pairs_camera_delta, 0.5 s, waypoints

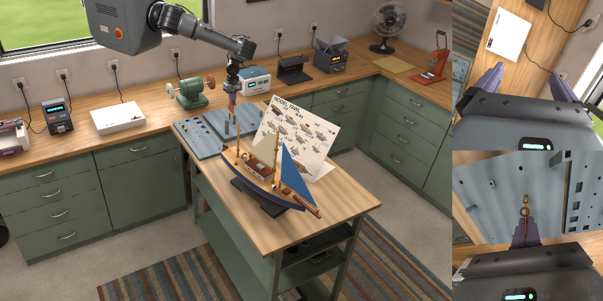R 36 -277 2131, 0 80 61, -89 28 -36, 5. L -632 -681 2169, -24 90 37, -66 -43 61, 94. Base. Camera 1237, 0 -79 -61

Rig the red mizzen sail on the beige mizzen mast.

R: position x=-1 y=-30 z=-56 rotation rx=+0.2 ry=-0.7 rz=-0.7 grip=-5 | L: position x=+0 y=+0 z=+0 rotation rx=+0.1 ry=+0.1 rz=-0.1 | base forward=+0 left=+0 turn_left=+0.0
